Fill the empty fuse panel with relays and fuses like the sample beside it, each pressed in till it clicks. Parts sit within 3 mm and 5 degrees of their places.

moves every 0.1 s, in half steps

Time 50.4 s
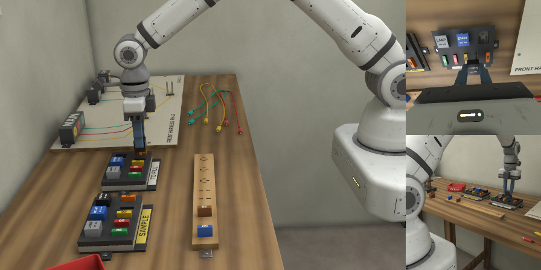C524 R455621506500600500500500600027e536515505

R427514540
R449522529
R470524517
R488522506
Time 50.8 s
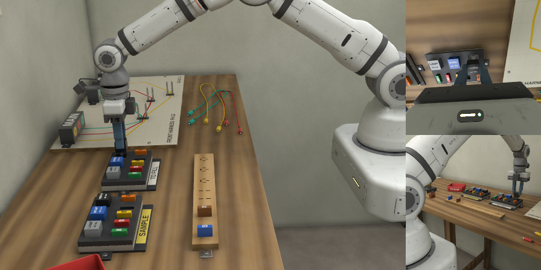C524 R444625512500600500499500600027e528526508

R498516502
R502508500
R500502500
hold
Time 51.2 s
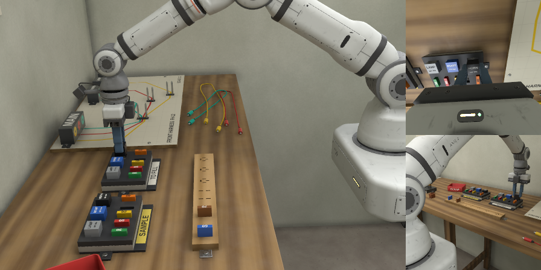C524 R443628513500600500500500600027e527527508

hold
hold
R500504500
R500512498
R500516498
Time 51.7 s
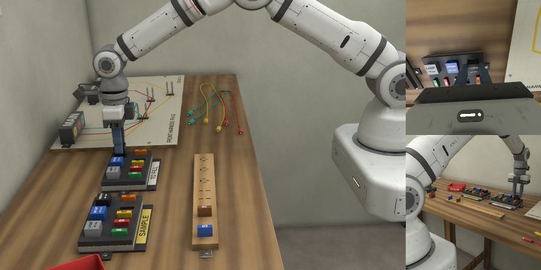C524 R443629513500600500500500600027e527528508

R500520500
R500526500
R500534500
R502540500
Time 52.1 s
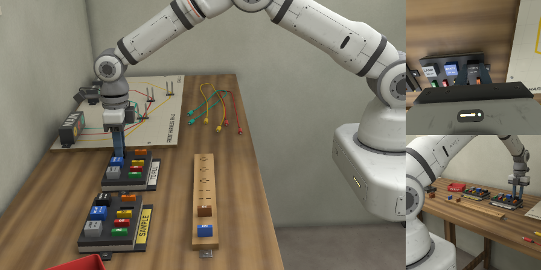C524 R443631513499600500500500600027e526529508

R500548500
R500550500
hold
R502530500
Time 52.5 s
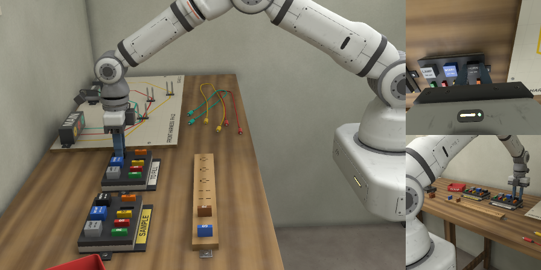C524 R443632513499600500499500600027e525530508

R502516500
R502506500
R502498500
R502496500
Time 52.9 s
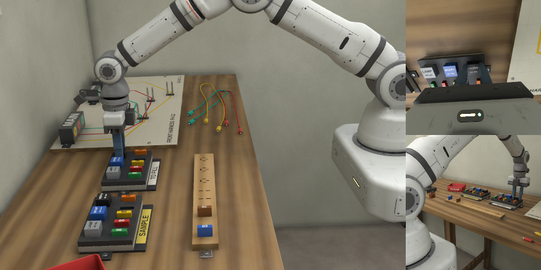C524 R443632513499600500500500600027e526529508

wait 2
R502498500500500498515
hold
R502500500
hold
R502498500
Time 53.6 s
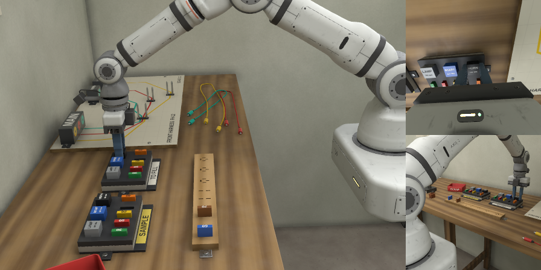C524 R443632513499600500500500600027e526529508

R502494500
R500482500
R500468500
R504446498
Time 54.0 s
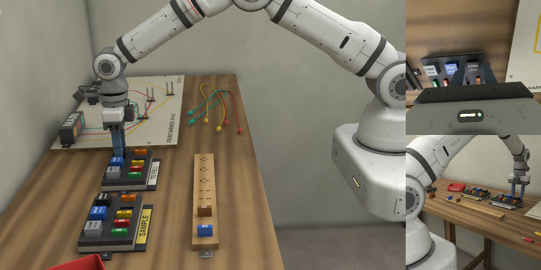C524 R443628513500600500499500600042e527528508

R512428496
R528412487
R546410481
R553420477
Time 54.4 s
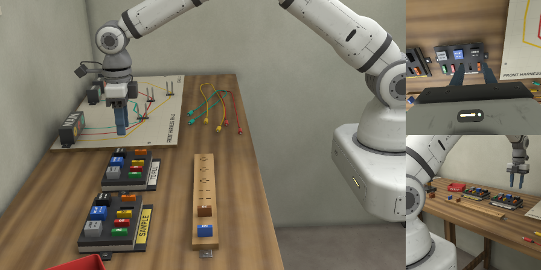C524 R448612510500600500499500600042e535517507

R551438477
R542456481
R530470487
R516486496
